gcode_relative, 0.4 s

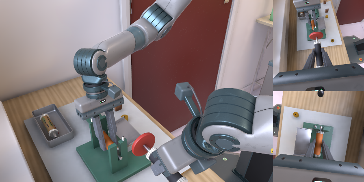R 634 -149 848, -1 22 -98, 100 4 0, 27. L 606 77 961, 2 -49 -87, -100 -3 0, 27. Base. Camera 853 365 1428, -43 -69 -58, -84 53 -1

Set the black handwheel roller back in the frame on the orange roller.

T1 G91 G1 X0.5 Y-0.4 Z-5.8 A0.0 B0.0 C0.0 S0.0
T2 G91 G1 X0.0 Y0.0 Z0.0 A0.0 B0.0 C0.0 S0.0
